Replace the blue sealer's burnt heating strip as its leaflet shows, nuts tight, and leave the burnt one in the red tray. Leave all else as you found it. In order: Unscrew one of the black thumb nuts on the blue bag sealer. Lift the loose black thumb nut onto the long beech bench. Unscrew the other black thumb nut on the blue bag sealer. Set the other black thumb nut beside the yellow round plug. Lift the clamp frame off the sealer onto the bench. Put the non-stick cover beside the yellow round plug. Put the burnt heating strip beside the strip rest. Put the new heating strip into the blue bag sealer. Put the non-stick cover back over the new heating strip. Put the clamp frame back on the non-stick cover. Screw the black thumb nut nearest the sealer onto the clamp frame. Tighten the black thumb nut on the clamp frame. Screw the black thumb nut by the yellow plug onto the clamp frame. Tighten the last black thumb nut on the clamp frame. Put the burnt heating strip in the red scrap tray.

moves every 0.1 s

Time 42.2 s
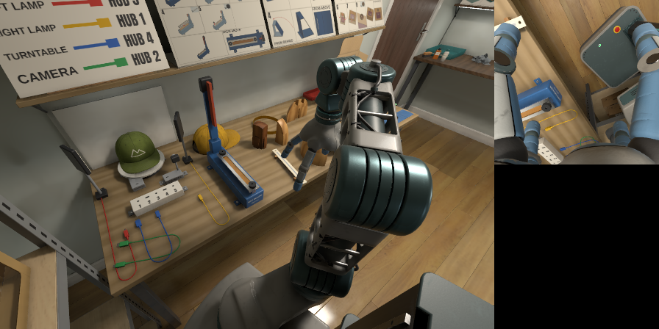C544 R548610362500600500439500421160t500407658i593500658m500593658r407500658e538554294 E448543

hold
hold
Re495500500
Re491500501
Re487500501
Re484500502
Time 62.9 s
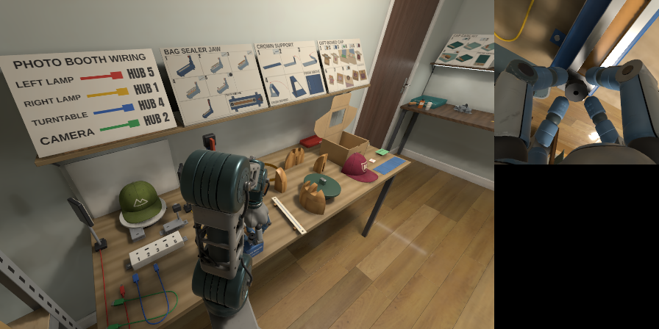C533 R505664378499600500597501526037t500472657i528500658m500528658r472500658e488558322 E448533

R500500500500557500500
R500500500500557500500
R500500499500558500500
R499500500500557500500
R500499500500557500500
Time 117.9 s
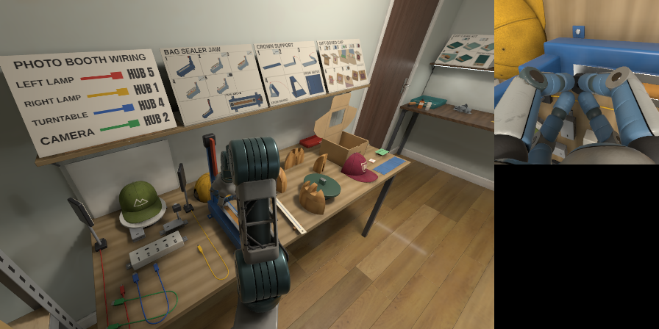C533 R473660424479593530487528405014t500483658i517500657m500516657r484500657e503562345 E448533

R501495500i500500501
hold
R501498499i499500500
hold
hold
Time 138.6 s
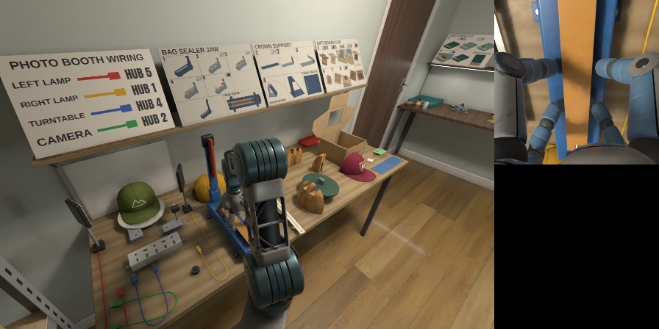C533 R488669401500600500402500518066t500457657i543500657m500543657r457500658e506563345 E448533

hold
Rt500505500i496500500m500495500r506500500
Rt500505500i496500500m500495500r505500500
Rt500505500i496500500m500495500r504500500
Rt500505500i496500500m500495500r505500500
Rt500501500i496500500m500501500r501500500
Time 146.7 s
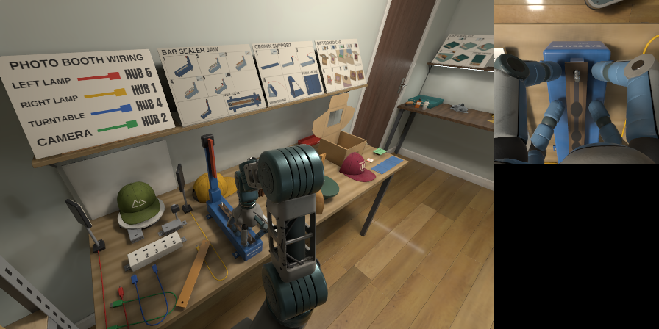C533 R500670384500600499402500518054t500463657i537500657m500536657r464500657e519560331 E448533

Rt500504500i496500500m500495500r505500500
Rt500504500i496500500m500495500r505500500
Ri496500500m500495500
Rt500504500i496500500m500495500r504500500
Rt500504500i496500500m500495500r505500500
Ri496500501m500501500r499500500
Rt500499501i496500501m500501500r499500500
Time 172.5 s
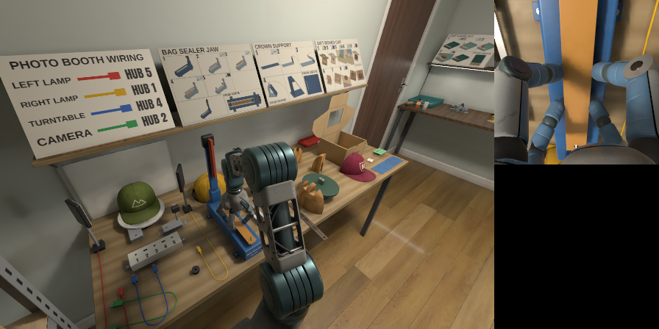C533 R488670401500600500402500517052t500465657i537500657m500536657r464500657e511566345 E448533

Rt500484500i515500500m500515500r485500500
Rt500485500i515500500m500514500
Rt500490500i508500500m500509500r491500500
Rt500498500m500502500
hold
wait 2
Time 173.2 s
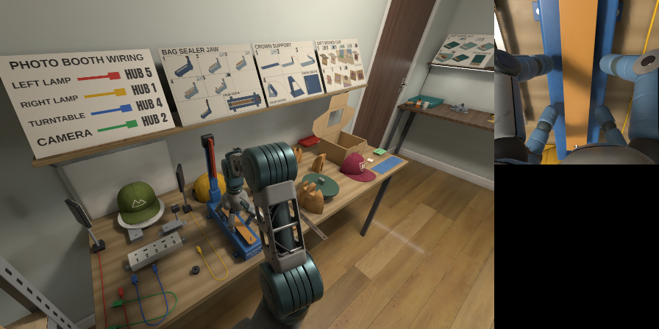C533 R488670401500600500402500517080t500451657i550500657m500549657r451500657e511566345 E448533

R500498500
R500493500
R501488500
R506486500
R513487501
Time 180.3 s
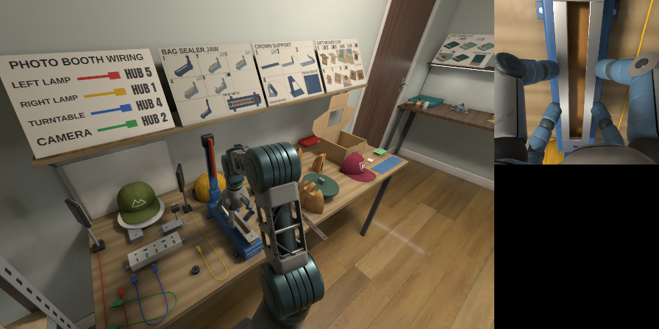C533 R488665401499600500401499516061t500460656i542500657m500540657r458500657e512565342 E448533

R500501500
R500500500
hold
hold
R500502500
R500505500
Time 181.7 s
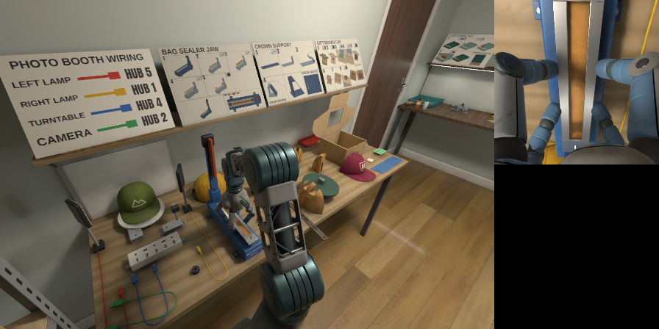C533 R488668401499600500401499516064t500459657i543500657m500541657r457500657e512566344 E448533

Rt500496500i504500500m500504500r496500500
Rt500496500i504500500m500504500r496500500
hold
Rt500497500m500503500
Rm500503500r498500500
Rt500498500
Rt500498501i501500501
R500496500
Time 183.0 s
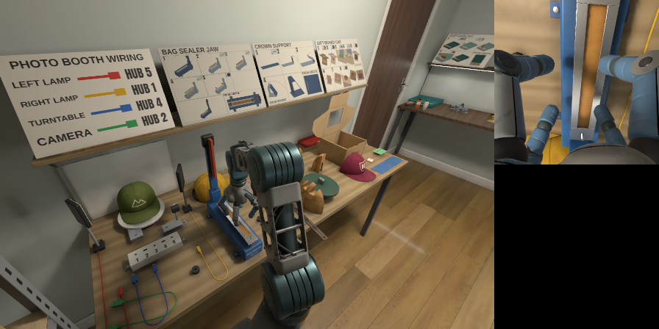C533 R493662405499600500401499511077t500451658i548500658m500548657r451500658e514565343 E448533

R533505523499494501500
R536514525500493500500
R533521524500492499500
R529525520501492499500
R524527517501492499500
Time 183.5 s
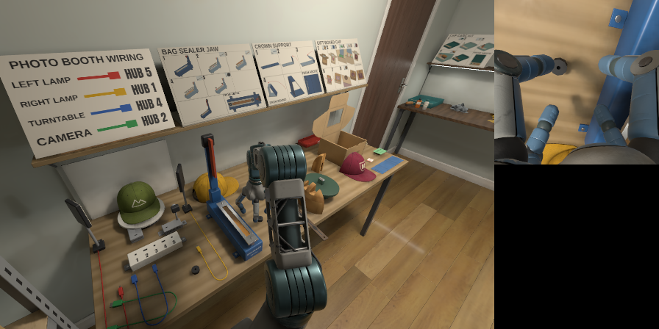C533 R510672416499600499400499498077t500451658i548500658m500548657r451500658e519571353 E448533

R520525514501493499500
R514518510501495499500
hold
hold
hold
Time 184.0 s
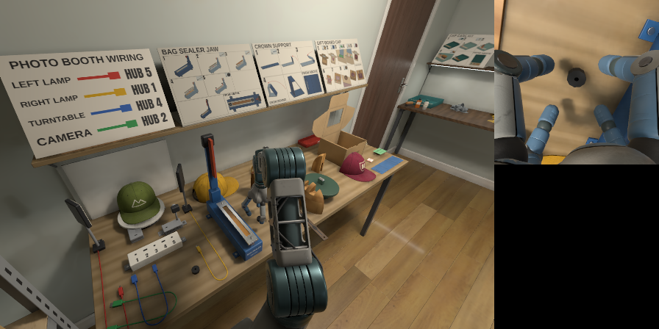C533 R514678420500600500400500492077t500451658i548500658m500548657r451500658e521575358 E448533

R500500500
R500501500t500506500i494500500m500495501r507500500
R500506500t500512500i488500500m500489501r513500500
R499510499t500512500i488500500m500488500r513500500
R499512499t500512500i487500500m500487500r513500500
R500511499t500503499i495500499m500495499r505500499
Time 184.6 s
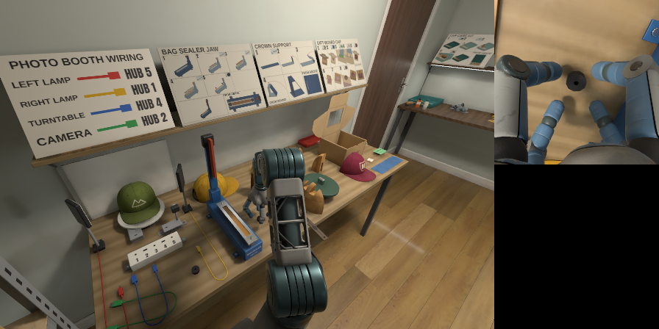C533 R514681419500600500400500492053t500464658i536500658m500536658r464500658e521576359 E448533

R500510500t500506498i490500497m500490497r510500497
R500508500t500502499i497500499m500497499r503500499
R500508500t500505499i493500498m500493498r508500498
R500508500t500507498i490500496m500490496r511500496
R500505500t500498501i501500501m500501501r499500501
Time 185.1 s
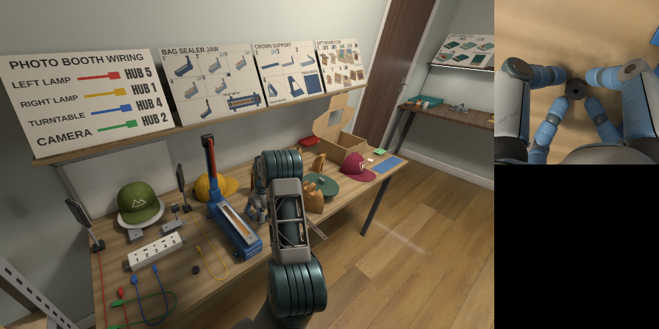C533 R514686419500600500400500492036t500471656i526500655m500526655r475500655e521578361 E448533

Rt500501500i497500500m500497500r503500500
Rt500497501i504500502m500504502r496500502
R500500500t500503499i496500499m500496499r504500499
Rt500499501i505500502m500505502r494500502
Rt500502502i499500502m500499502r501500502
hold
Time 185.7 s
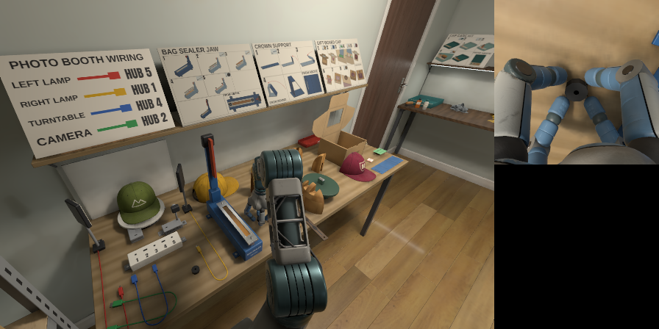C533 R514686419500600500400500492036t500471657i527500657m500527657r474500657e521579361 E448533

R500500500499500500500t500504501i497500501m500497501r504500501
Rt500506500i495500500m500495500r505500500
Rt500506500i495500500m500495500r506500500
Rt500506500i495500500m500495500r506500500
Rt500506500i500500499m500499500r501500500
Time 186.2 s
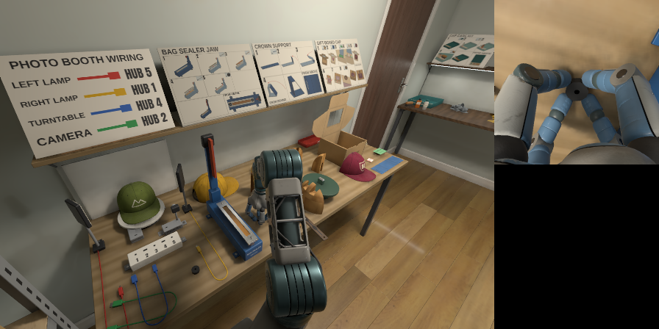C533 R514686420500600500400500492026t500478658i523500658m500523658r479500659e520579362 E448533

Rt500504498i494500497m500494497r506500497
Rt500509495i485500493m500485493r515500493
Rt500514492i478500489m500477488r523500488
R499496500t500515492i477500488m500476487r524500487
R500488500e504498494
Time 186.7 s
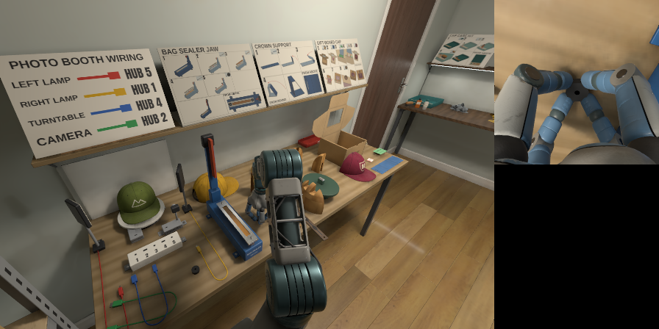C533 R514685419500600499400500492022t500480657i521500657m500521657r480500658e520579361 E448533

R499480496500496500500
R498476488500490501500
R494474477500485501500
R492472466500483500500
R489471457500482500500
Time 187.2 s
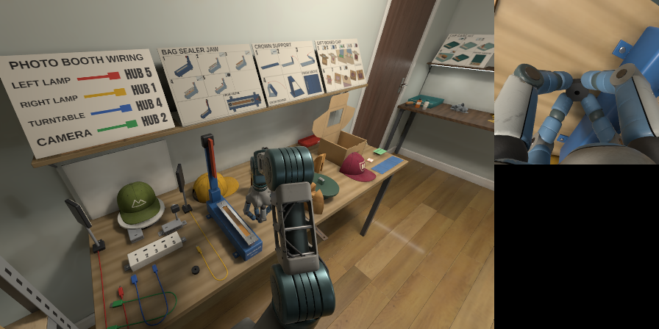C533 R512672408500600500405500470022t500480657i521500657m500521657r480500658e522571350 E448533

R488472453499481500500
R488474453499481500500
R488476454499482500500
R489480458499484500500
R490484464499486500500
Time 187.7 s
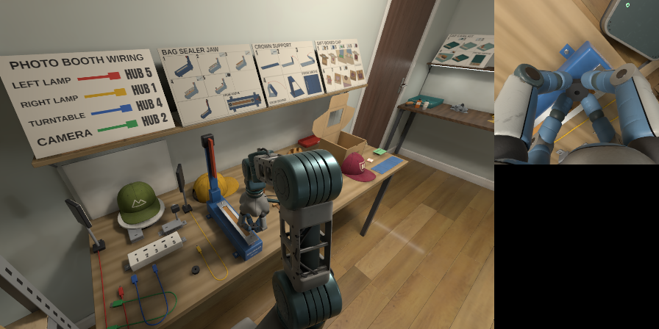C533 R505660385500600501419500441022t500480657i521500657m500521657r480500658e525560326 E448533

R493493472499487500500
R495504482499489500500
R498508491499492500500
R499505497
hold
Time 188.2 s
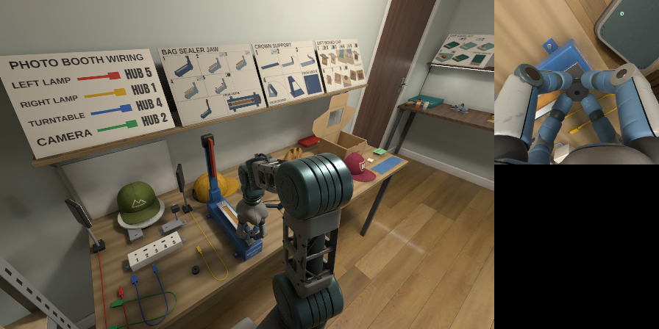C533 R504661378500600500428500430022t500480657i521500657m500521657r480500658e527559320 E448533

hold
Rt500513494i478501488r523501487
Ri478501488r523501487
R500502501i478501488r523501487
R500504501500499500500i478501488r523501487
R500505501i478501488r523501487
R500505500i478502488r523502487
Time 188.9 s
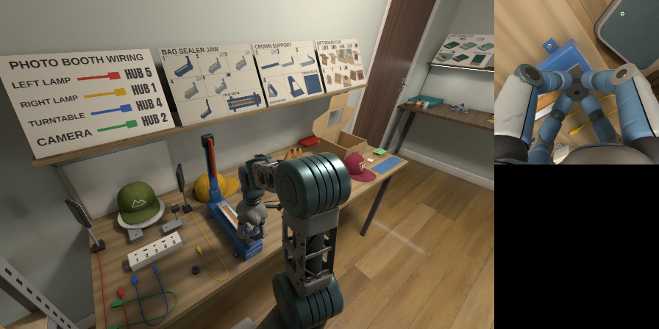C533 R504662378500600500429500430022t500480657i521500657m500521657r480500657e526559321 E448533

R500505500i478502488r523502487
R500504500i478502488r523502487
R500503500i478502488r523502487
R500502500i478502488r523502487
Ri478502488r523502487
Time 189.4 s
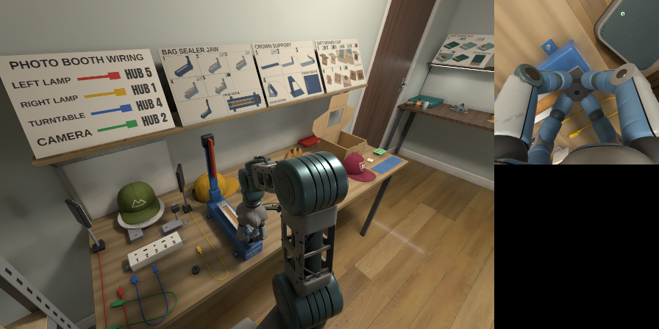C533 R504664378500600500429500430022t500480657i521500657m500521657r480500657e526559322 E448533

Ri478502488r523502487
R500501500i478502488r523502487
Ri478502488r523502487
Ri478502488r523502487
R500500500500513500500i478502488r523502487
R500500500500536500500i478502488r523502487
R500500500500552500500i478502488r523502487
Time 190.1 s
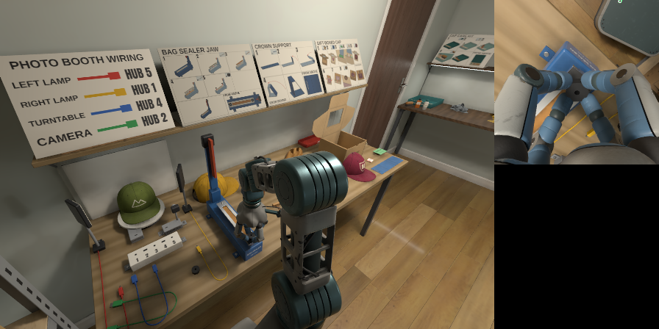C533 R504664378500600500410500457022t500480657i521500657m500521657r480500657e526559322 E448533

R500500500500558500500i478502488r523502487
R500500500499558500500i478502488r523502487e500501501
R500500500499558500500i478502488r523502487
R500500500500558500500i478502488r523502487
R499500500500559500500i478502488r523502487
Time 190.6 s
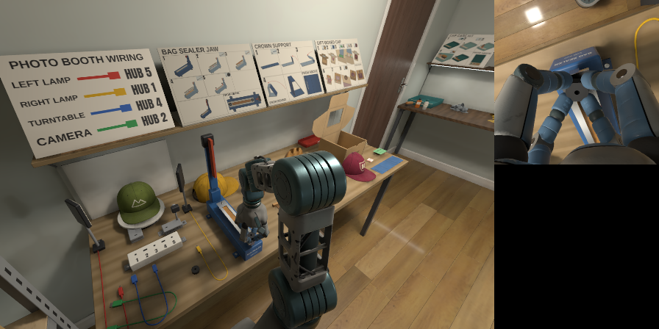C533 R504664378500600500419500559022t500480657i521500657m500521657r480500657e525559322 E448533

R499500500499558500500i478502488m501477487r523502487
R499500500499558500500i478502488m501477487r523502487
R499500500499558500500i478503488m501477487r523502487e499499501
R499500500500558500500i478503488m501477487r523503487
R500500500500558500500i478503488m501477487r523503486
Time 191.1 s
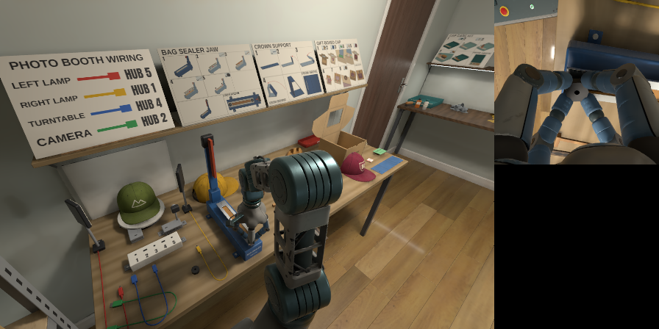C533 R504664378500600500512500599022t500479657i521500657m500521657r480500657e523558322 E448533

R499500500500559500500i478503489r523503487
R499500500500559500500i478503489r523503487
R500500500500558500500i478503488m501477487r523503487
R500500500499558500500i478503488m501477487r523503487e497500500
R500499501499559500500i478503488m501477487r523503487
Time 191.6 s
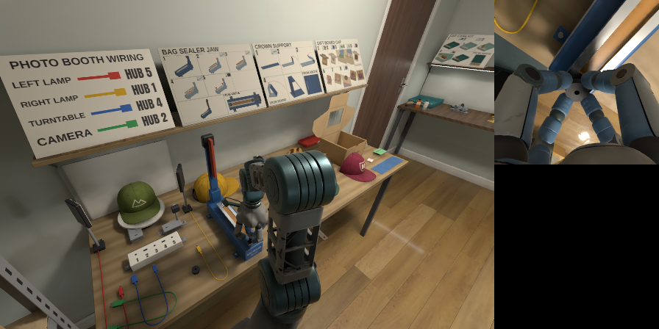C533 R504664378500600499593501537022t500479657i521500657m500521657r480500657e521558321 E448533

R500499500500559500500i478503488m501477487r523503487
R500500500500558499500i478503488m501477487r523503487
R500500500500558499500i478503488m501477487r523503487e494499499
R500499500500559500500i478503488m501477487r523503487
R500499500500559500500i478503488m501477487r523503487
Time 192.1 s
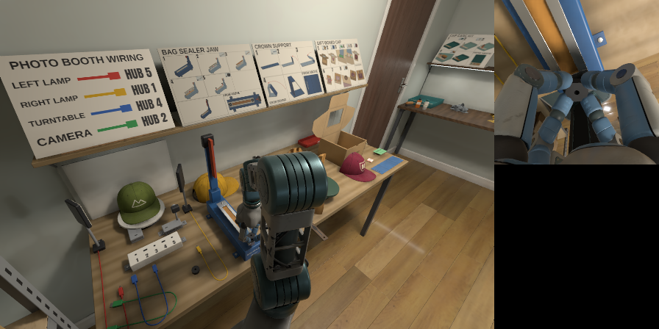C533 R504664378499600500576500435022t500479657i521500657m500521657r480500657e517558321 E448533

R500499500500558500500i478503488m501477487r523503487
R500499500500545499500i478503488m501477487r523503487
R500499500500523499500i478503488m501477487r523503487
Ri478503488m501477487r523503487
Ri478503488m501477487r524503486
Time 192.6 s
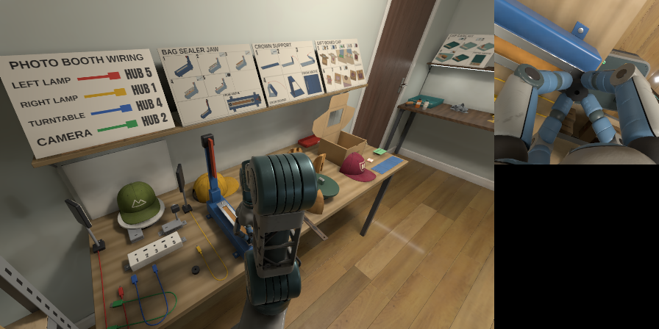C533 R504664378500600500534500406022t500479657i521500657m500521657r480500657e513557320 E448533

Ri478503488m501477487r523503487
R500499500500500500500t500510495i483502492m501482491r518502491
Rt500503498i494501497m500494497r506501497
Rt500499500i501500500m500501500r499500500
Rt500497500i503500500m500503500r497500500
R500500500500496500500t500495500i505500500m500505500r495500500
R500500500500475500500t500493500i507500500m500506500r493500500e508500501
R500500500500453500500t500495500i504500500
R501500499500443501500t500498500m500502500r497500500
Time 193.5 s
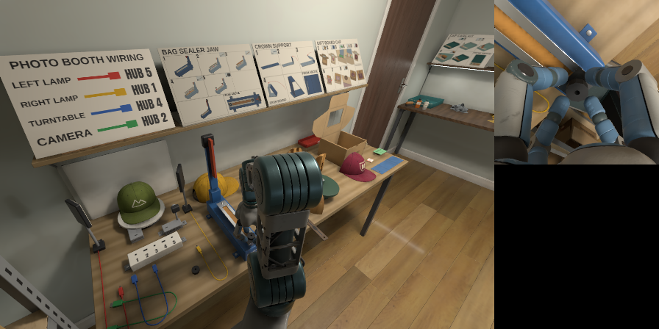C533 R504664378500600500564500423037t500472657i528500657m500528658r472500658e516558320 E448533

R500500500500441501500
R500500500500440500500
R500500500500440500500
R500500500500440500500e510501502
R500500500500440501500
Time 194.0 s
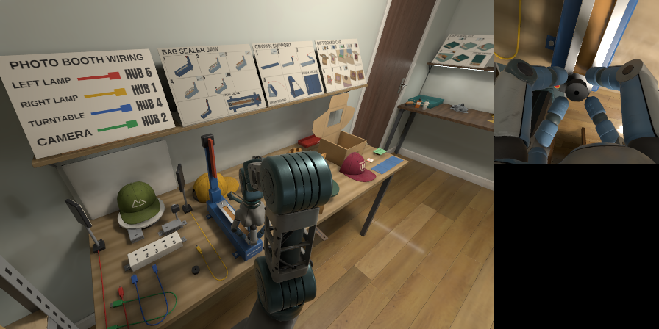C533 R504664378500600500598500522038t500471657i528500657m500528658r472500658e520558321 E448533

R500500499500441501500
R499500500500441500500
R500500500500440500500
R501500500500440500500
R500500500500440501500
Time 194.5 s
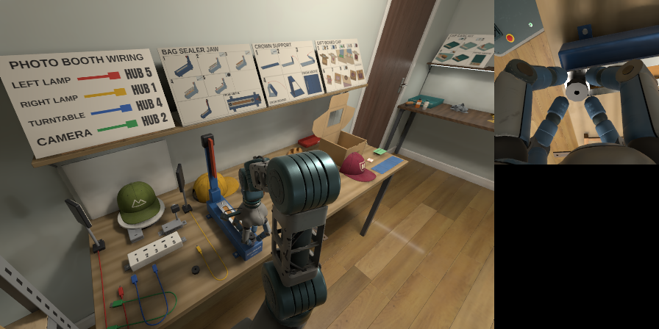C533 R504664378500600499525501597038t500472657i528500657m500528658r472500658e522558322 E448533

R500500500500441501500
R500500500500441500500
R500500500501440500500
R499500500501440500500
R500499500500440500500
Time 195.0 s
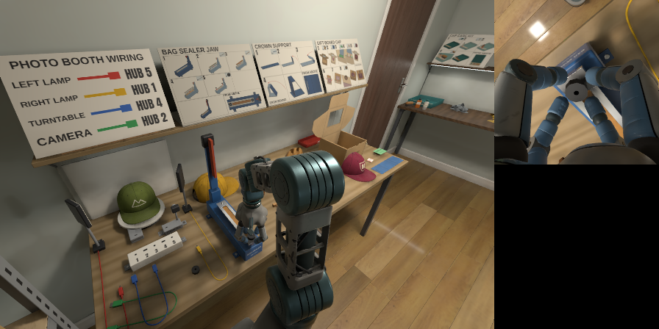C533 R504664378500600500425500567038t500472657i528500657m500528658r472500658e524558322 E448533

R500499500500440500500
R500500500500440500500e506502501
R500500500500441500500
R500500500500441500500
R499500500501440500500
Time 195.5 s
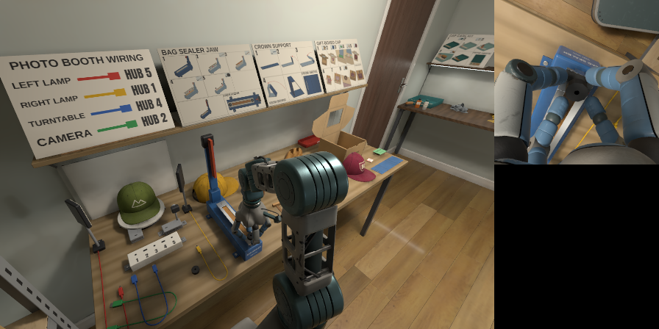C533 R504664378500600499407500464038t500472657i528500657m500528658r472500658e526559323 E448533

R500500500501440500500
R501500500500440500500
R500500500500440500500
R500500500500440500500
R500499500500445501500
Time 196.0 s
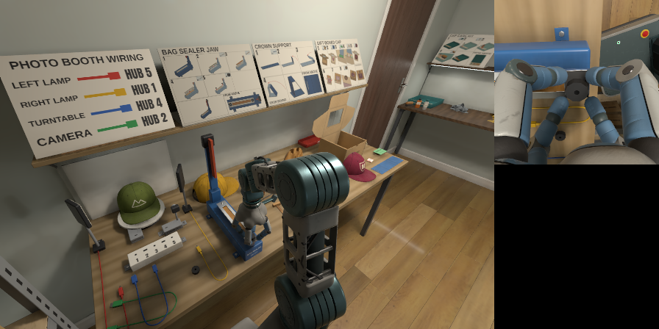C533 R504664378500600499490500401038t500472657i528500657m500528658r472500658e526560322 E448533

R500500500500465500500
R500500500500487500500
hold
hold
hold
Rt500505500i495500500m500495500r506500500
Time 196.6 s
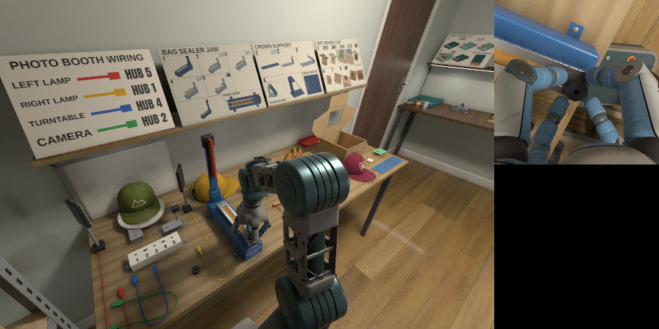C533 R504664378500600499521499402038t500472657i528500657m500528658r472500658e527560322 E448533

hold
Rt500505500i495500500m500495500r506500500
R500500500500503500500t500505500i495500500m500495500r506500500
R500500500500524500500t500505500i495500500m500495500r506500500
R500500500500546500500t500499500i495500500m500499500r501500500
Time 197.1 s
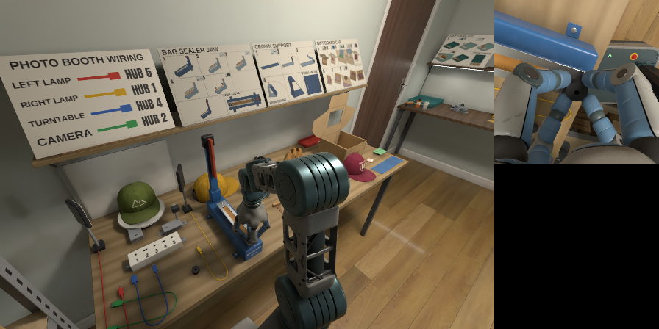C533 R504664378500600499507499400026t500478658i522500658m500523658r478500659e526560322 E448533

R500500500500558500500t500504498i495500497m500494497r507500496e501501499
R500501500500560500500t500509495i486500493m500485493r515500492
R500501500500560500500t500515493i479500488m500478488r523500487
R499500500499560499500t500515493i478500488m500477488r524500487
R500500500499560500500m500478488
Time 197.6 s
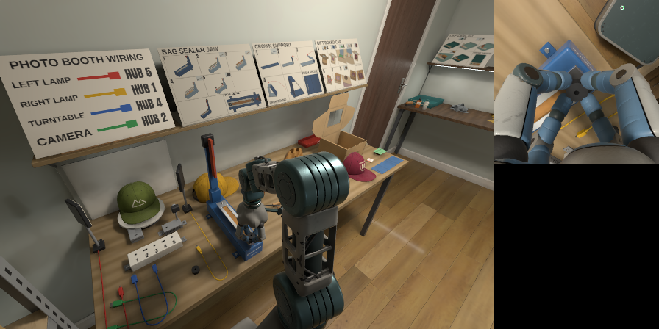C533 R504664378500600500415500447023t500479657i520500657m500521657r480500657e526559322 E448533

R500500500500560500500
R500499500500560500500
R500499500499560500500e500500501
R500500500499560500500
R500500500500560500500
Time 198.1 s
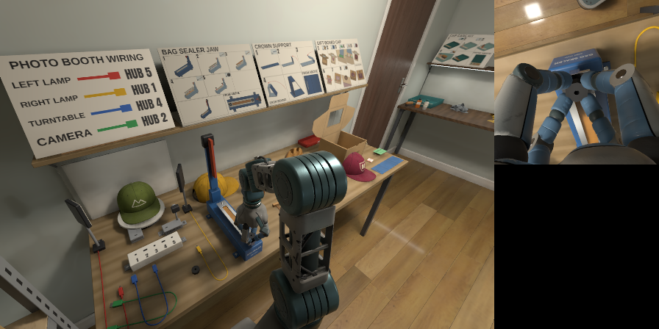C533 R504664378499600500414500551023t500479657i520500657m500521657r480500657e525559322 E448533

R500500500500560500500
R500499500499560500500
R500500500499560500500
R500500500500560500500e499500500
R500499500500559500500
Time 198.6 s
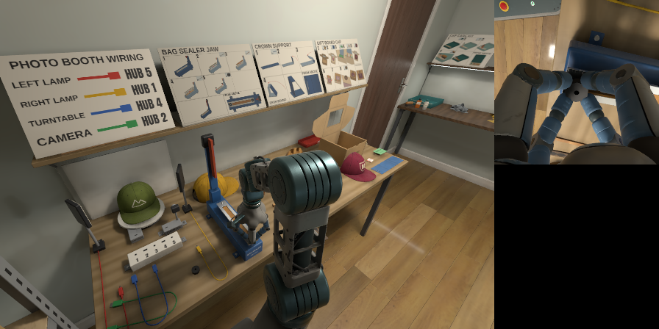C533 R504664378500600500507500600023t500479657i520500657m500521657r480500657e523558322 E448533

R500499500499559500500
R500500500499560500500
R500500500500560500500
R500499500500560500500
R500500500500560499500e496500499
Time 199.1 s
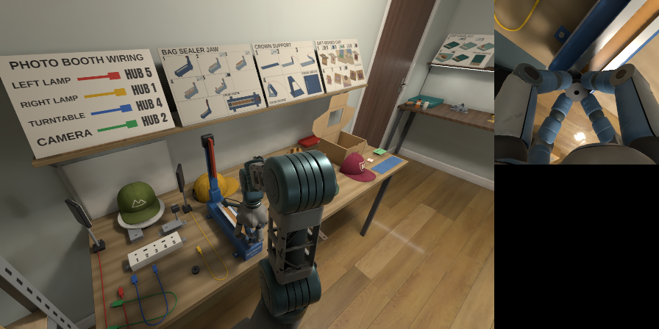C533 R504664378499600499592501540023t500479657i520500657m500521657r480500657e520558322 E448533

R500500500500560499500
R500499500500560500500
R500500500500560500500
R500500500500560500500
R500500500500560500500e493499499
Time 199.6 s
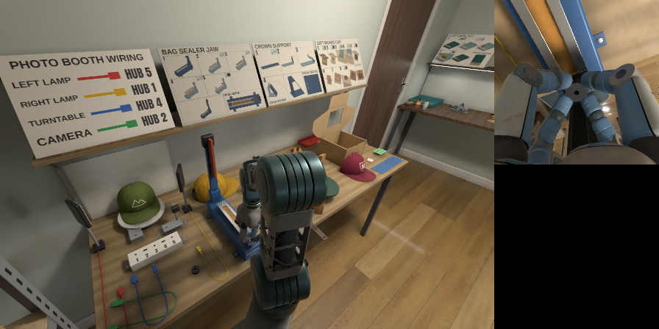C533 R504664378500600500577500436023t500479657i520500657m500521657r480500657e517558321 E448533

R500499500500556500500
R500499500500535500500
R500500500500513499500
Rt500511494i482500490m500482490r519500490
R500499500500500500500t500509496i485500492m499485492r516500492
